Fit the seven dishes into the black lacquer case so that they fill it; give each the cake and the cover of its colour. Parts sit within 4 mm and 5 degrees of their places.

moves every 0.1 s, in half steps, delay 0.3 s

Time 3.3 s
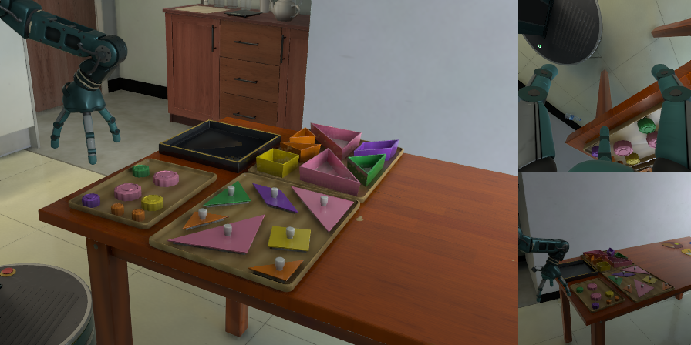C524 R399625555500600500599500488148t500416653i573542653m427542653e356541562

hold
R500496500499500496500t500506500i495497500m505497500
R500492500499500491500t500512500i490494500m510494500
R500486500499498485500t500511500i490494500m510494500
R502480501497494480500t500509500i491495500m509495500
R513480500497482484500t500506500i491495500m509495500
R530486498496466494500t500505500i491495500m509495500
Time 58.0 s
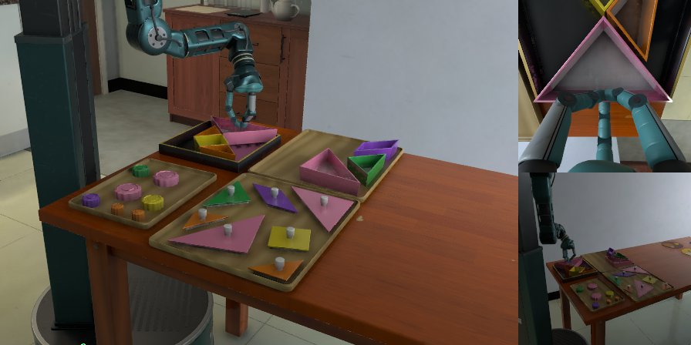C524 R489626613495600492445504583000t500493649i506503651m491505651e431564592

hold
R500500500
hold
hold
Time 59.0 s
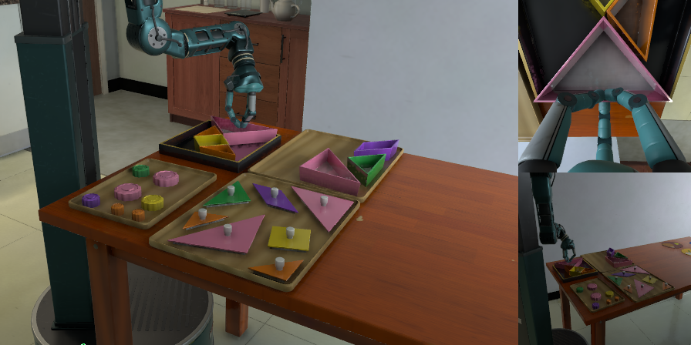C524 R489626613495600492445504583000t500493649i506503651m491505651e431564592

R501484498t500495501i507504501m491505501
R505482498m498501500
R523470495500502500500i499499500m502499500
R544456490500504500500
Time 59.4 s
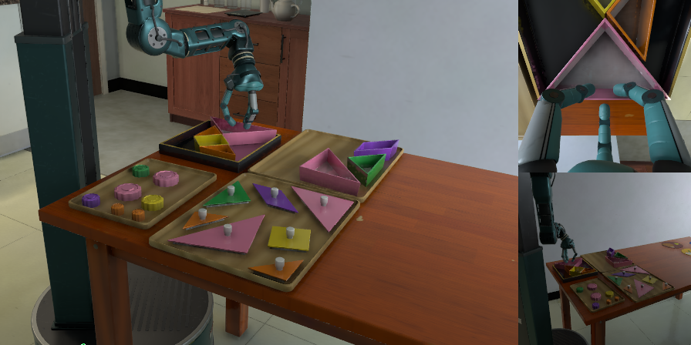C524 R489625613495600491445504583037t500473652i523513652m477513652e431564591

R568442482501506498500
R585432477501508498500
R594428474503508499500
R597426473503508499500
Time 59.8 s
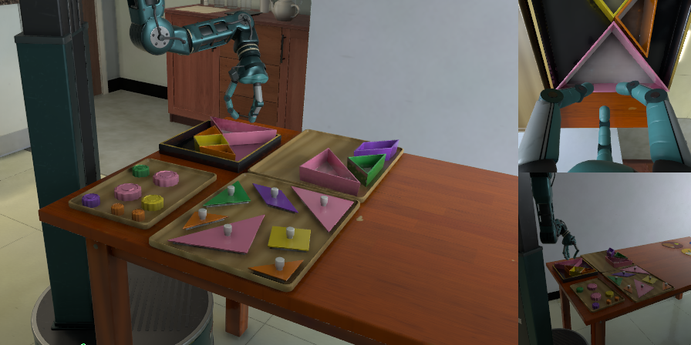C524 R493618612495600492446504584041t500472653i525514652m475514652e434564593

R597424473501508496500
R597426473501510496500
R597426473501510496500
R597424473501508498500
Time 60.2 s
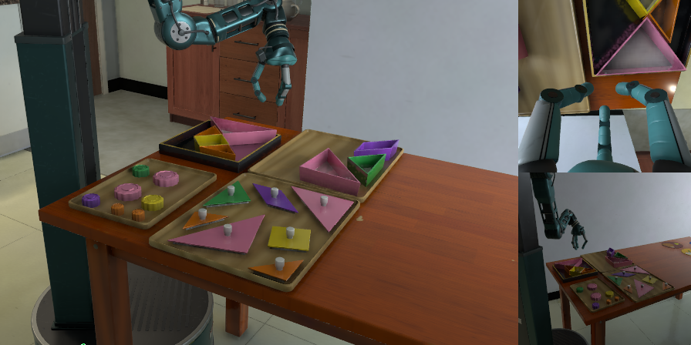C524 R510605607495600494450503587040t500472653i525514652m476514652e449560598

R596424475501508498500
R598426476503508497500
R599426474503508497500
R597424473503508497500
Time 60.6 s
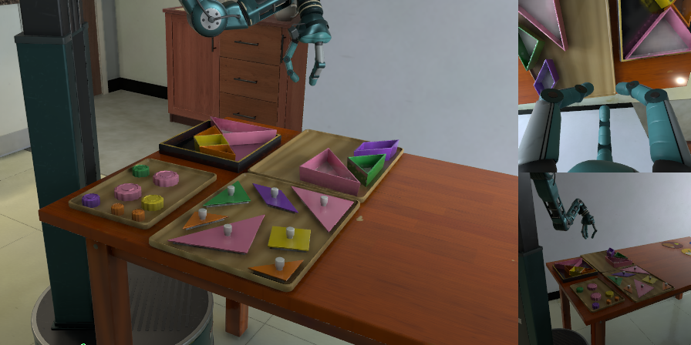C524 R534587600497600495457503590040t500472653i525514652m476514652e468551600

R597424473501508496500
R594426474501508496500
R585434477503508497500
R573444481503508497500
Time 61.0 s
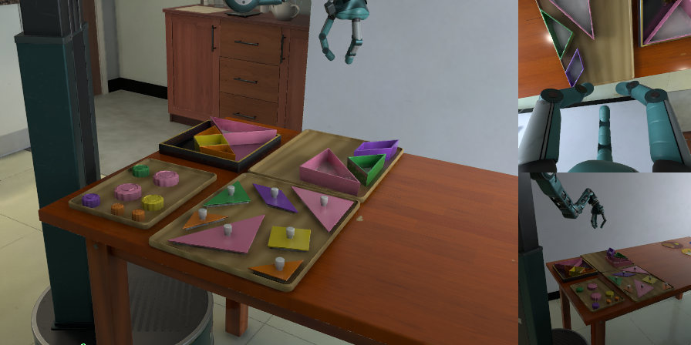C524 R555571594498600498463501593040t500472653i525514652m476514652e489535600

R547462487
R524480494
hold
hold
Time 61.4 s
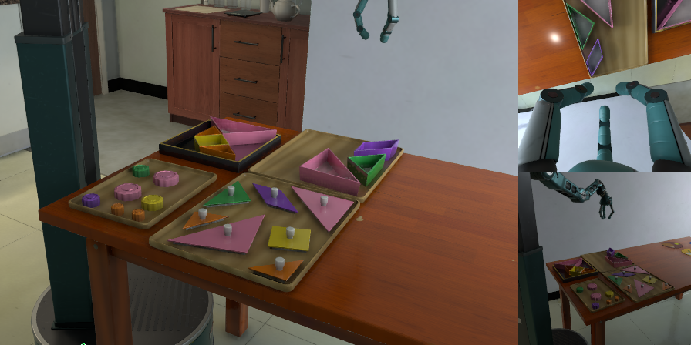C524 R573557589499600500469500595040t500472653i525514652m476514652e504511597

hold
hold
hold
R500502500
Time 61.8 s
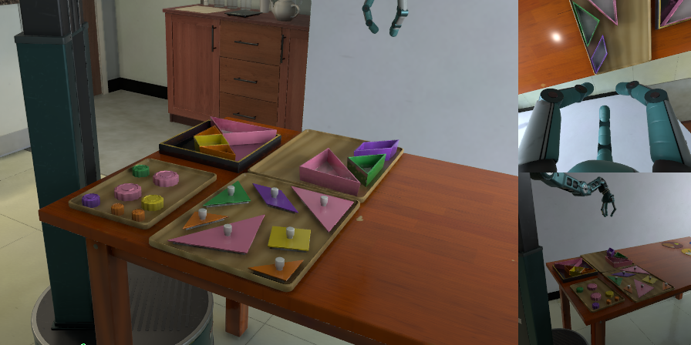C524 R576554588500600500469500595040t500472653i525514652m476514652e506505597

hold
R500502500
hold
hold
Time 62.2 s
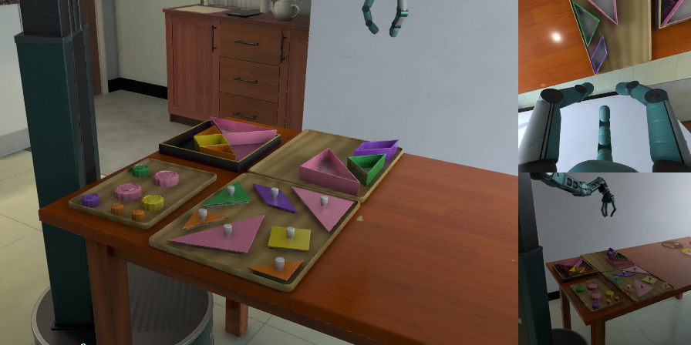C524 R576554588500600500469500595040t500472653i525514652m476514652e506505597

hold
R500504500
R500512500e502510501
R500522500e502522501
R500532500e502532501
R500540500e500536500
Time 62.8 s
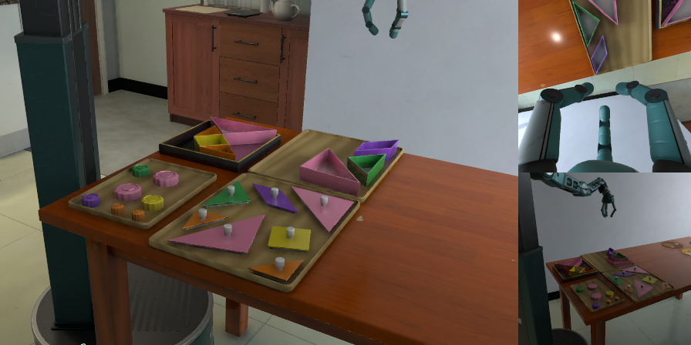C524 R576555588500600500469500595040t500472653i525514652m476514652e506505597

R500546500e500536500
R500538500e502534501
R500534500e502534501
R500534500e502534501
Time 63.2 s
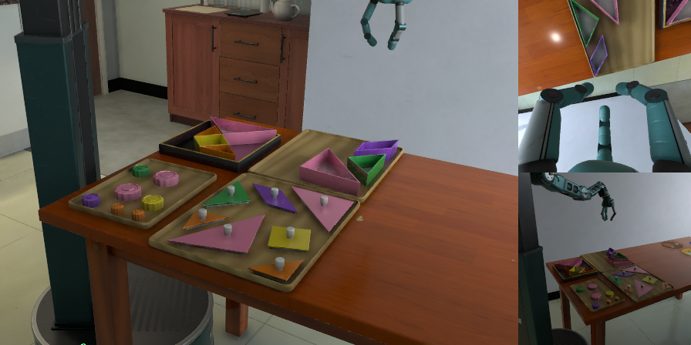C524 R576562588500600500469500595040t500472653i525514652m476514652e506511597

R500534500e502534501
R500534500e502534501
R500534500e502534501
R500532500e502534501
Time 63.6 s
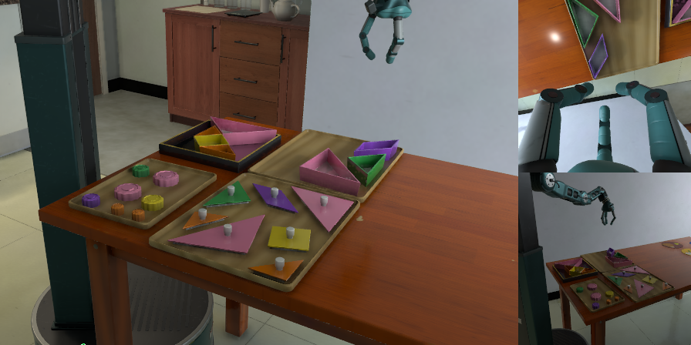C524 R576571588500600500469500595040t500472653i525514652m476514652e506519597

R500532500e502536501
R500538500e500538500
R500538500e500538500
R500536500e500536500
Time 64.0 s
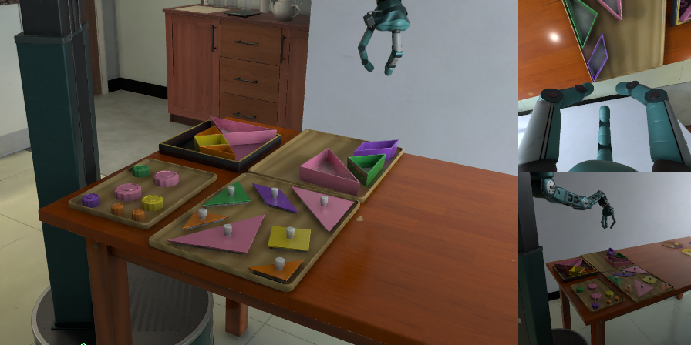C524 R577577588500600500469500595040t500472653i525514652m476514652e506526597

R500536500e502536501
R500536500e500538500
R500540500e500538500
R500536500e500536500
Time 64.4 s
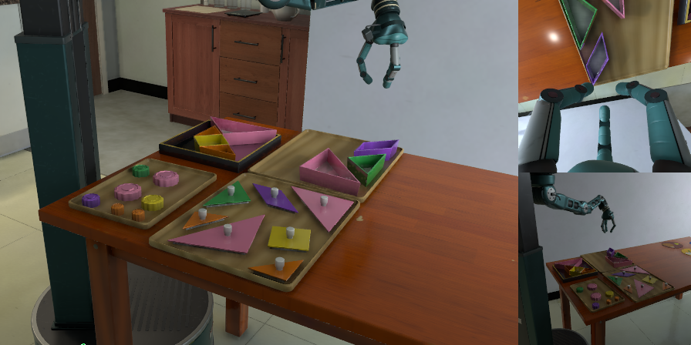C524 R577585588500600500469500595040t500472653i525514652m476514652e506534597

R498534499e500536500
R500530500e500534500
R500536500e502534501
R500538500e502536501
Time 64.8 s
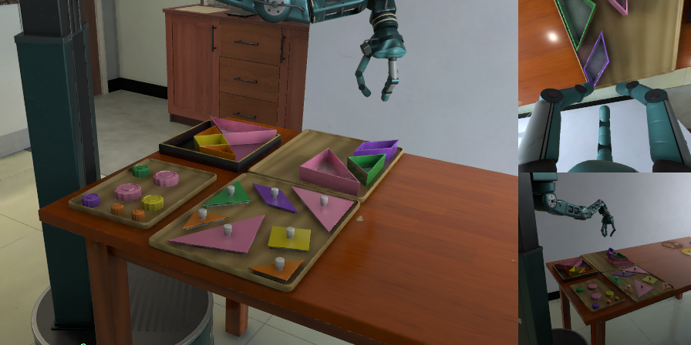C524 R577594588500600500469500595040t500472653i525514652m476514652e506542597

R500536500e500536500
R500534500e500536500
R500534500e502536501
R500540500e500538500
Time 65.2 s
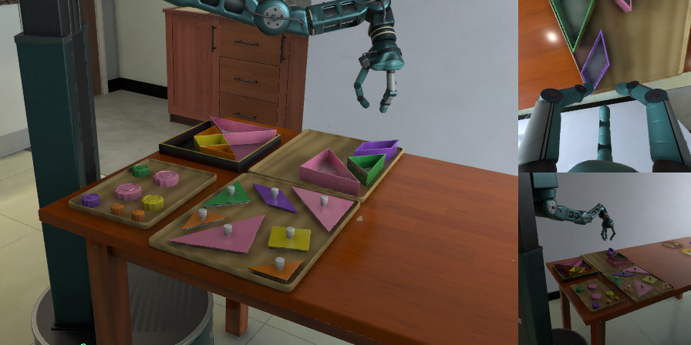C524 R577602588500600500469500595040t500472653i525514652m476514652e506550597

R500536500e500538500
R500536500e500538500
R500532500e502536501
R500524500e502534501
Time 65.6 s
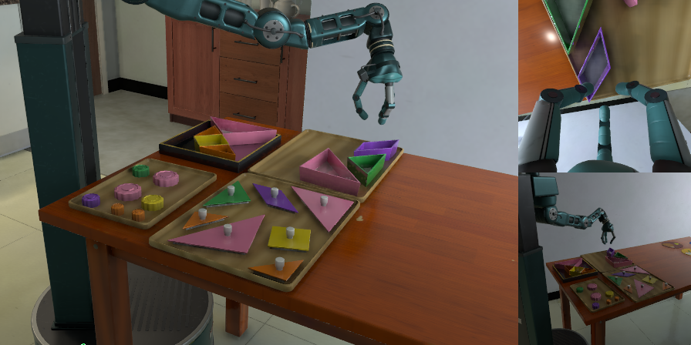C524 R577610588500600500469500595040t500472653i525514652m476514652e506558597

R500514500e502522501
hold
hold
hold
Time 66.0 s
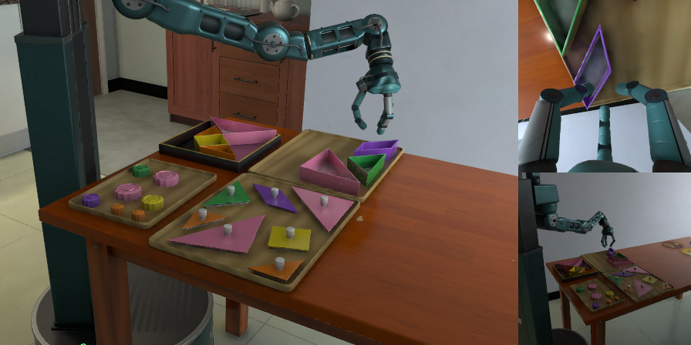C524 R577616588500600500469500595040t500472653i525514652m476514652e506566597

hold
R500504500t500501500
R499506502t500506500i496498500m504498500
R497512501
R498522499500502500500t500506500i496498500m504498500
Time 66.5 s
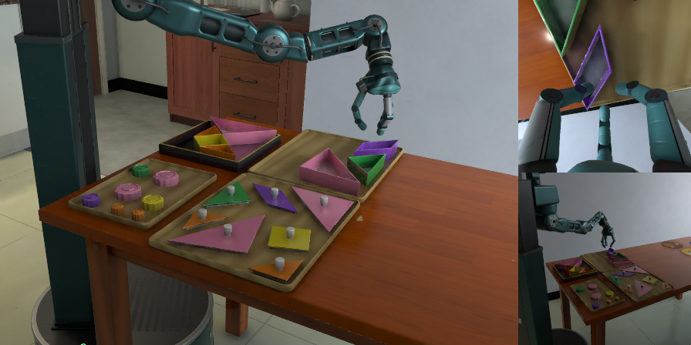C524 R577616588500600500469500595040t500472653i525514652m476514652e506567597

R500532500t500506500i496498500m504498500
R502538501t500506500i496498500m504498500
R500538500t500506500i496498500m504498500
R500526500t500506500i496498500m504498500
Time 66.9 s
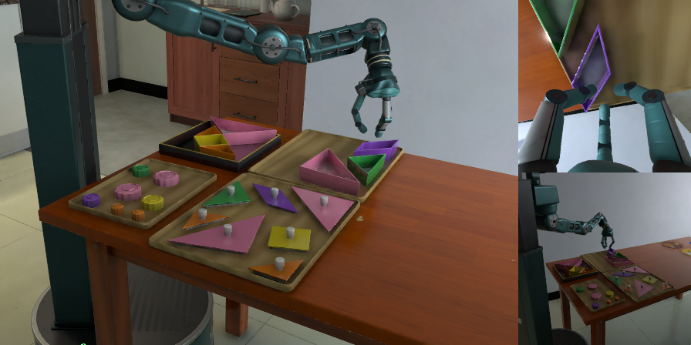C524 R576619588500600500470500595031t500478653i521512652m479512652e506568597

R500514500t500506500i496498500m504498500
R500506500t500506500i496498500m504498500
Rt500506500i496498500m504497500
Rt500506499i496498500m504497500
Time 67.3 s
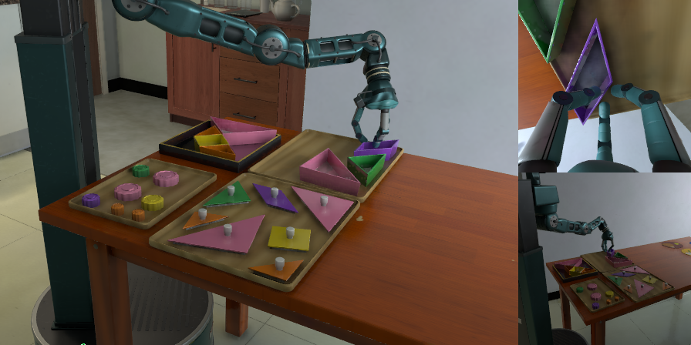C524 R576626588500600500470500595020t500485653i517510652m483510652e506568597

Rt500501499i496498500m505497500
Ri500500499m505497500
Ri500500499m506496499
Rm507496499
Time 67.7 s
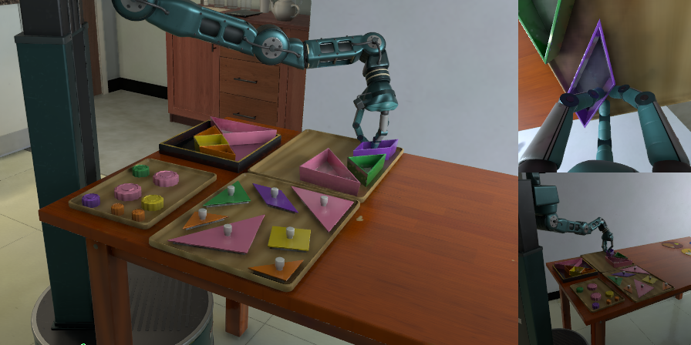C524 R576627588500600500470500595010t500491653i514508653m487508653e506568597

Rt500505498i495497498m507496496
Rt500514493i484491492m516491489
Rt500522487i476486483m524486480
Rt500523485i476486483m526485479
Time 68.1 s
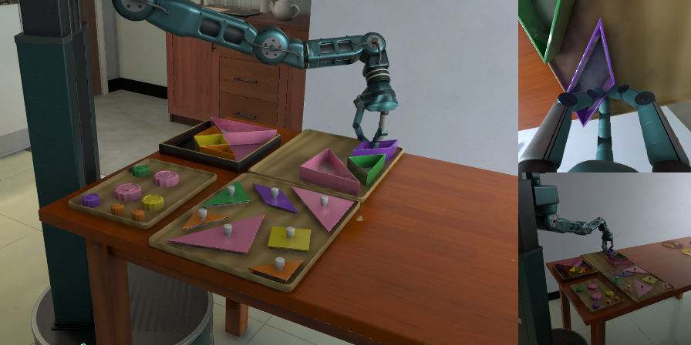C524 R576627588500600500470500595009t500489653i513508652m490506654e506568597

Rt500523485i480488485m524486481
Rt500522486m523486482
R500498500i481488486m522486482
Ri481488486m522486482
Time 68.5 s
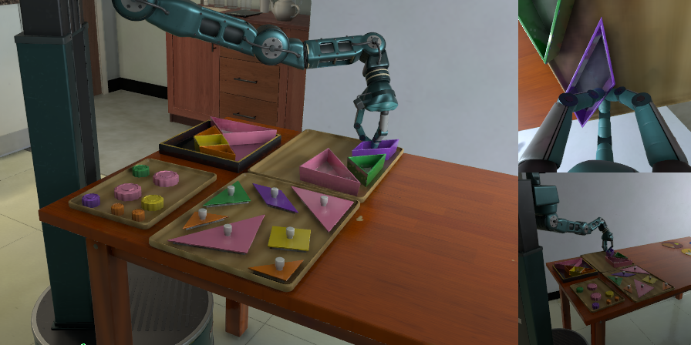C524 R576627588500600500470500595001t500490652i508504650m493504651e506568597

R500500500i481488486m522485482
Ri482488486m522485482
Ri482487486m522485482
R500498500t500523486i482487486m521485483
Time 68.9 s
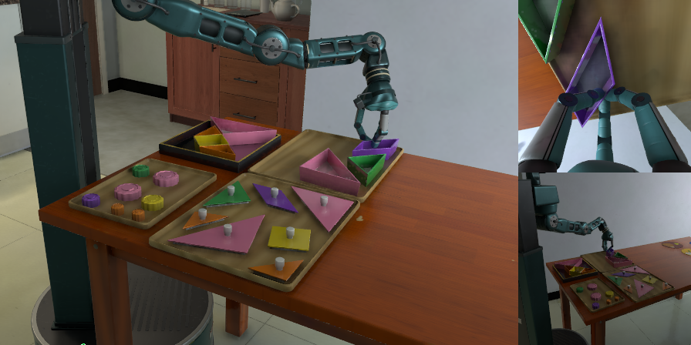C524 R576627588500600500470500595000t500490652i507504650m494504651e506568597

R500490500i482487486m521484483e500492500
R500480500i482487486m521484483e500480500
R500468500t500523485i483487486m521484483e500466500
R500458500i483487486m520484483e500460500
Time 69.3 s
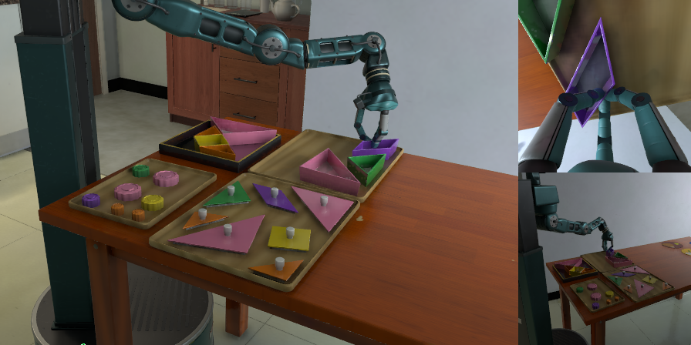C524 R576627588500600500470500595000t500490652i507504650m494504651e506568597

R500448500i483486486m520483483e500460500
R498450499i483486486m520483483e500462500
R498454499i483486486m520483483e500460500
R500456500i484486486m519483483e500458500
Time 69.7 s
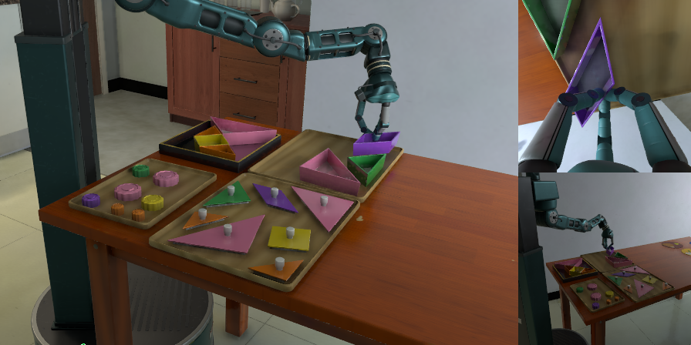C524 R577620588500600500470500595000t500490652i507504650m494504651e506562597

R500460500i484486487m519482483e500458500
R500460500t500524485i484486487m519482483e500458500
R500458500i484486487m519482483e500460500
R500458500i484486487m519482484e500462500
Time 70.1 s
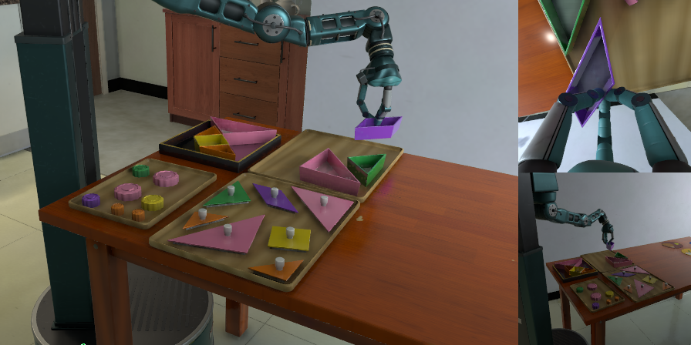C524 R576610588500600500470500595000t500490652i507504650m494504651e506553597

R500460500i484485487m518482483e500462500
R500464500t500524484i485485487m518482483e500462500
R500464500i485485487m518482483e500462500
R500464500i485485487m518482483e500462500
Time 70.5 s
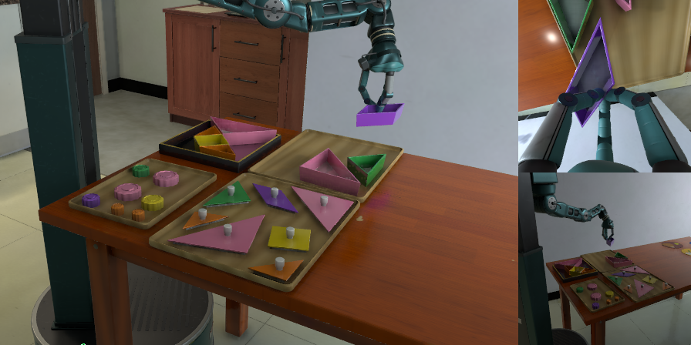C524 R576601588500600500470500595000t500490652i507504650m494504651e506545597

R500460500i485485487m518482484e500462500
R500462500i486485488m517482484e500462500
R500462500i486485488m517481484e500464500
R498466499i486485488m517481484e500466500
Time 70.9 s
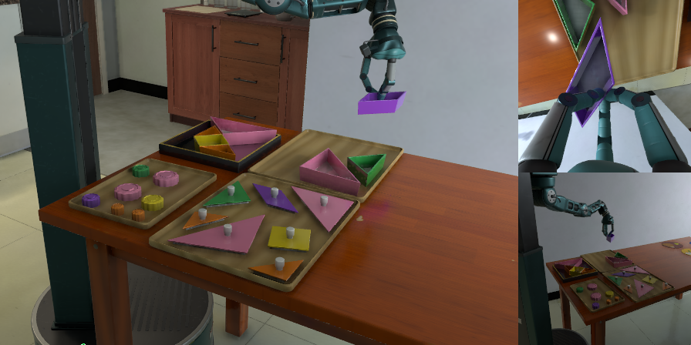C524 R576594588500600500470500595000t500490652i507504650m494504651e506536597

R498462499i486485488m517481484e500462500
R500458500i486485488m517481484e500458500
R500458500i487485488m516481484e500460500
R500464500i487485488m516481484e500460500
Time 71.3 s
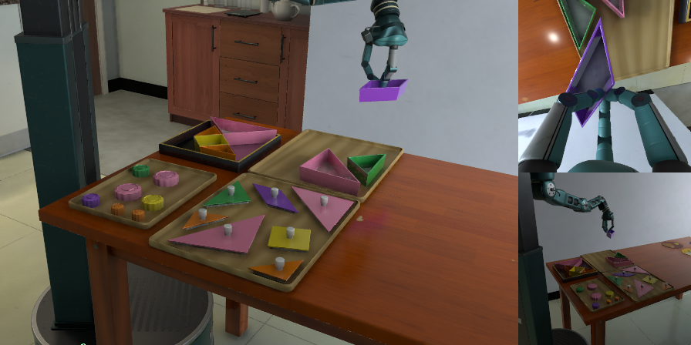C524 R576586588500600500470500595000t500490652i507504650m494504651e506529597

R500474500t500525484i487485489m516481485e500460500
R500484500i487485489m516481485e500474500
Ri488485489m516481485
Rt499525483i488485489m516481485
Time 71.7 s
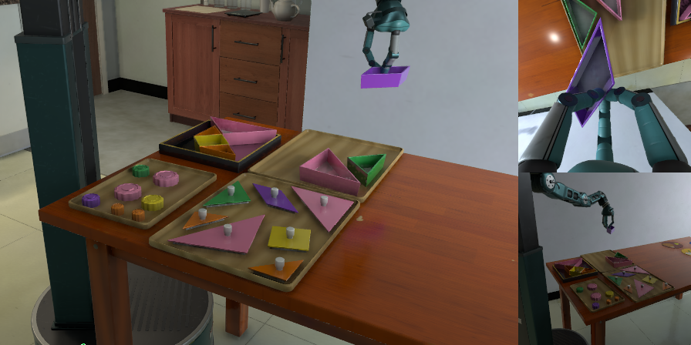C524 R576577588500600500470500595000t500490652i507504650m494504651e506520597

Ri488485489m515480485
Ri488485489m515480485
Ri488485489m515480485
R497498501i489485489m515480485
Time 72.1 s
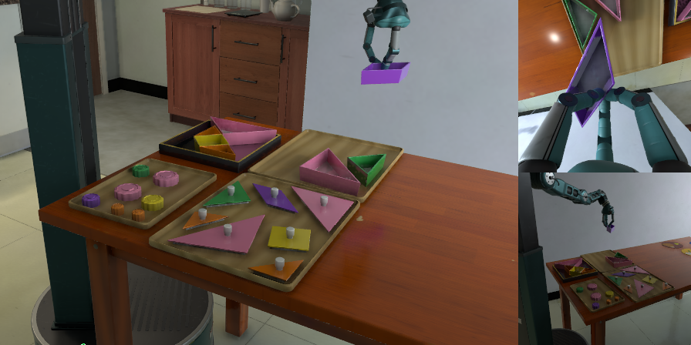C524 R576576588500600500470500595000t500490652i507504650m494504651e506517597

R490502503500498500500i489485489m514480485
R477508505500496500500i489485490m514480486
R457514506500492500500i489485490m514480486
R442518509498490499500t499525483i489485490m514480486
R423524513498486499500t499525483i490484490m514480486
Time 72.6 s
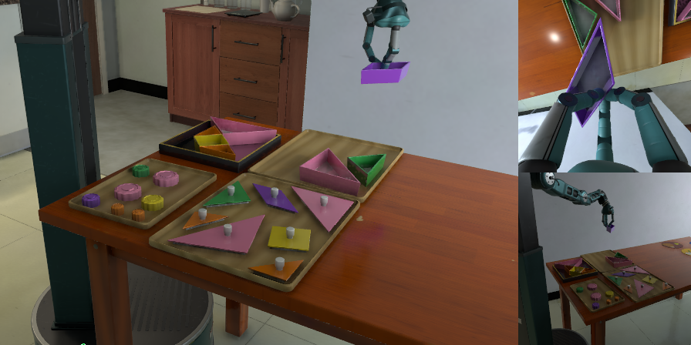C524 R576576589500600500469500595000t500490652i507504650m494504651e505519597

R407528516500482500500t499525483i490484490m514480486
R396532518500480500500i490484490m514480486
R389534520498480499500t499526483i490484490m514480486
R385536518498480499500t499526482i490484490m514480486
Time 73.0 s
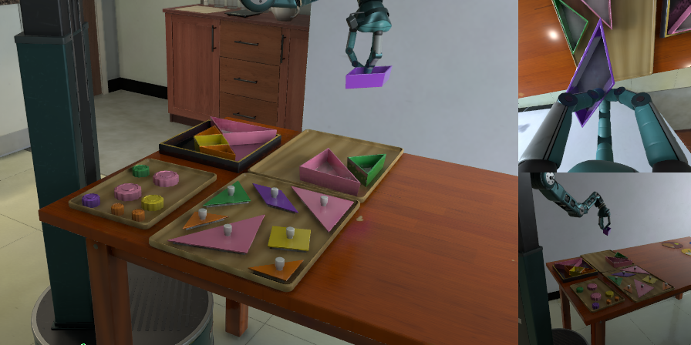C524 R564580591500600499462501593000t500490652i507504650m494504651e494539598

R383536520500480500500t499526482i490484490m514480486
R383536518500478500500t499526482i491484490m514480486
R385536518498478499500t499526482i491483490m514480486
R384536520498480499500t499526482i491483490m514481486
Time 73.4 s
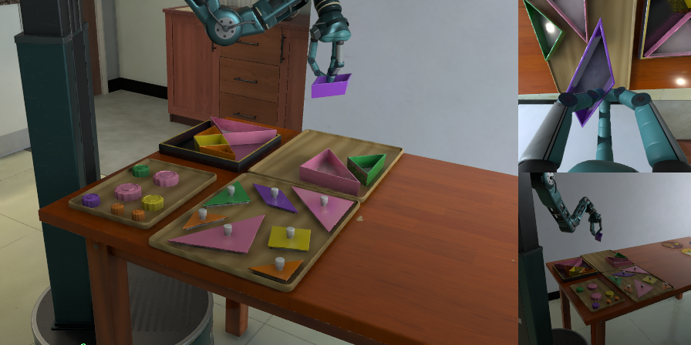C524 R544586594501600499451502587000t500490652i507504650m494504651e473560598

R384538520499480502500t499526482i491483490m514481486
R385538518499478502500t499526482i491483490m514481486
R385538518498478499500t499526482i491483490m514481486
R385538518498478499500t499526482i492483490m514481486
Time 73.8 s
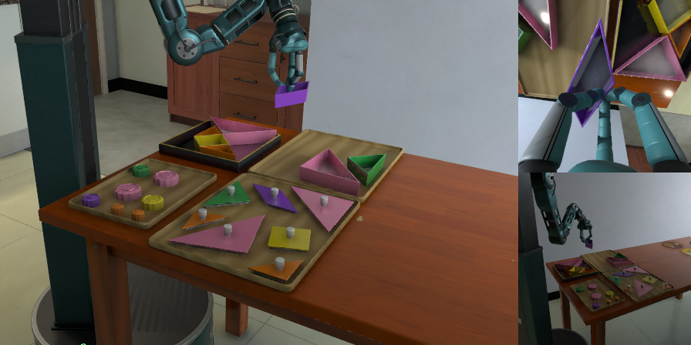C524 R518595599502600498437503578000t500491652i507504650m494504651e448571595

R385538518498480499500t499526482i492483491m514481487
R383538518500480500500t499526482i492483491m514481487
R383538518500478500500t499526482i492482491m514481487
R390536516500478500500t499526482i492483491m514481486
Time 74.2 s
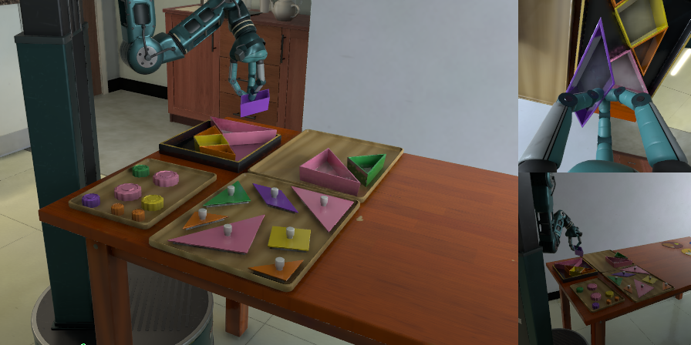C524 R493603603503600497426505567000t500491652i507504650m494504651e424575586

R404532514500482500500t499526482i492483491m514481486
R426526510499486502500t499526482i492483491m514481486
R457518506499492502500t499526482i492483491m514481486
R481508506t499526482i492483491m514481486
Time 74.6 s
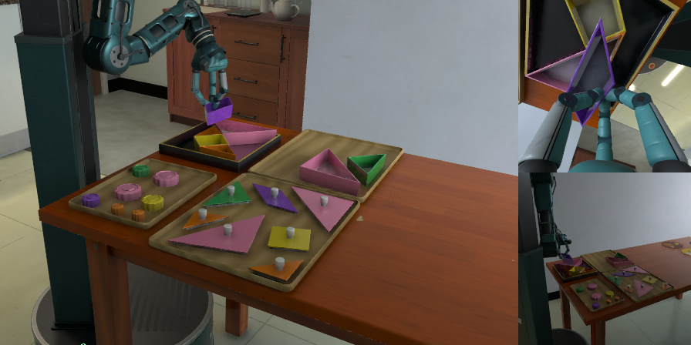C524 R465612608505600496415507552000t500491652i507504650m494504651e411571566

R492502504t499526481i492483491m514481486
Rt499526481i492483491m514481486
Rt499526481i492483491m514481486
Rt499526482i492483491m514481486
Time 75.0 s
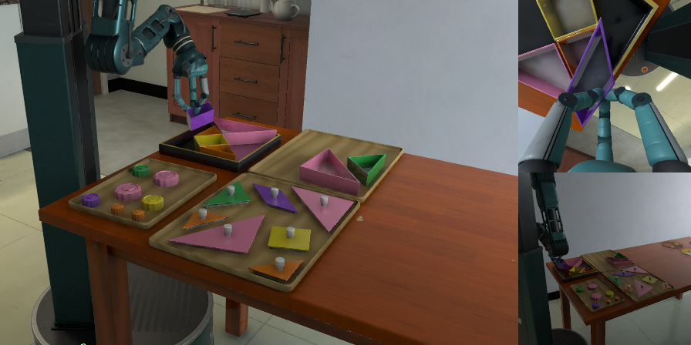C524 R455616609506600496412507546000t500491652i507504650m494504651e415569557

Rt499526482i492483491m514481486
R499502502501498498500t499526482i492483491m514481486
R501506504t499526482i493483491m514481486
R501508504499496497500t499526482i493483491m514481486
R501508504498496495500t499526482i493483492m514481487
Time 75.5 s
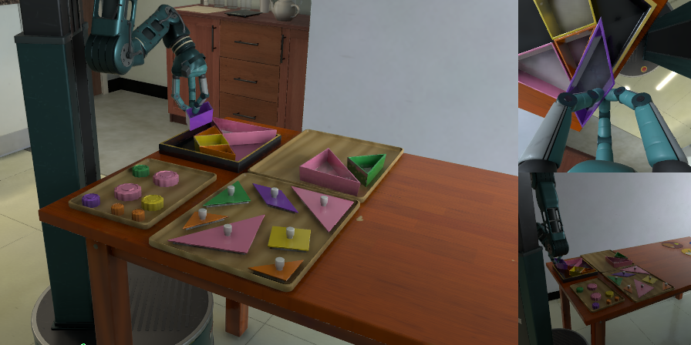C524 R454616609505600496412506546000t500491652i507504650m494504651e415569557

R501510503t499526482i493483492m514481487
R501510503499498497500t499526482i493483492m514481487
R501510503t499526482i493483492m514481487
R500510500t499526482i493483492m514481487
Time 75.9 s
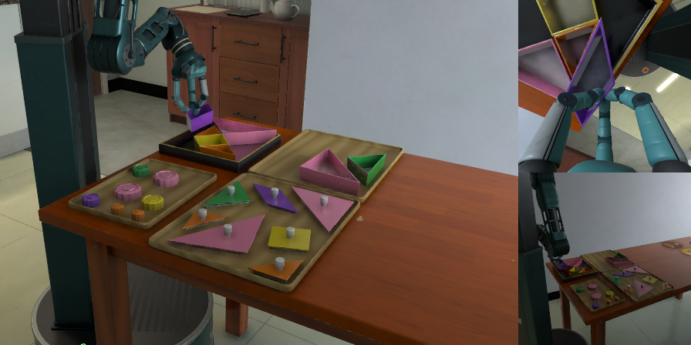C524 R454617610508600496411509544000t500491652i507504650m494504651e417569557

R501510498t499527482i493483492m514481487
R503510499t499527482i493483492m514481487
R503510499t499527481i493483491m514481486
R503510499t499527481i493483491m514481486
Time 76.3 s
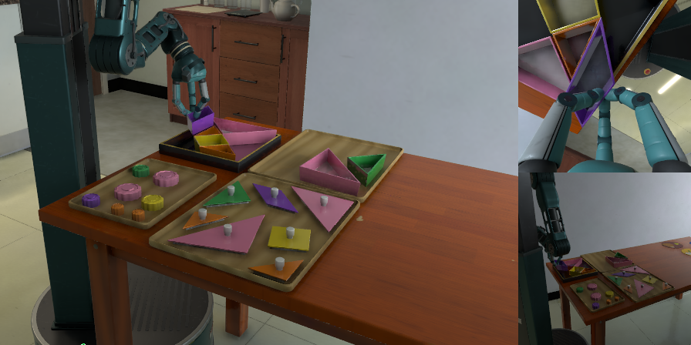C524 R455620610509600495410510543000t500491652i507504650m494504651e417569557

R500512500t499527481i493483491m514481486
R500512500t499527482i493483492m514481487
R500510500t499527482i493483492m514481487
R500510500t499527482i493483492m514481487
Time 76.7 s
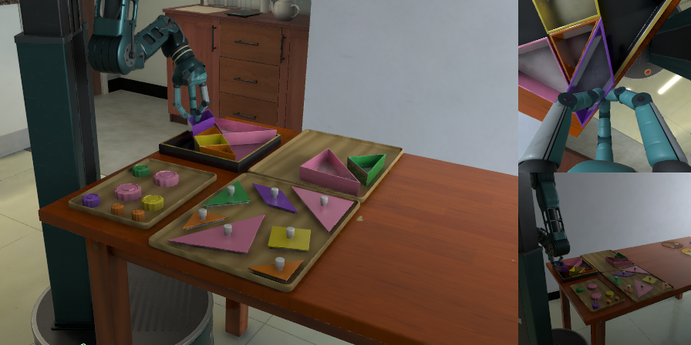C524 R455622610509600495410510543000t500491652i507504650m494504651e417569557

R500510500t499527481i493483491m514481486
R500510500t499527481i493483491m514481486
R500510500t499527482i493483492m514481487
R500510500t499527481i493483492m514481486
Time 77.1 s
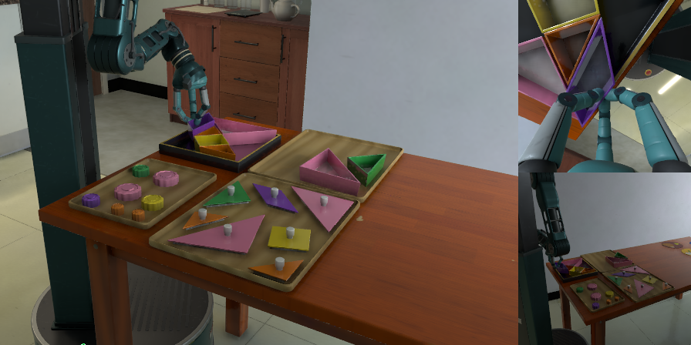C524 R455625610509600495410510543000t500491652i507504650m494504651e417569557

R500508500t499527482i493483492m514481487
R500508500t499527482i493483492m514481487
R500498500t499527481i493483492m514481487
Rt499527481i493483492m513481487
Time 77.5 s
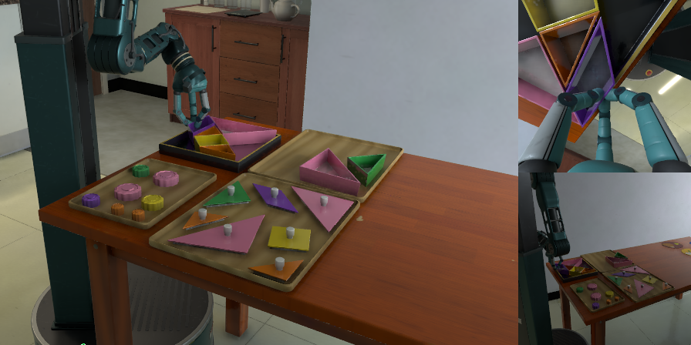C524 R455627610509600495410510543000t500491652i507504649m494504651e417569557

R500500500t499527482i493483492m514481487
Rt499527482i493483492m514481487
Rt499527482i493483492m514481487
Rt499527482i493483492m514481487
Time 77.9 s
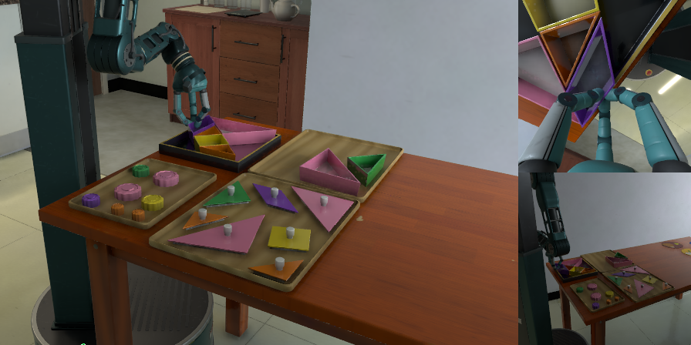C524 R455626610509600495410510543000t500491652i507504650m494504651e417569557

Rt499527482i493483492m514481487
R500502500t499527482i493483492m514481487
R501504498t499527482i493483492m514481487
R499506497503498499500t499527482i493483492m514481487
R499508496t499527482i493483492m514481487
R501510496t499527482i493483492m514481487
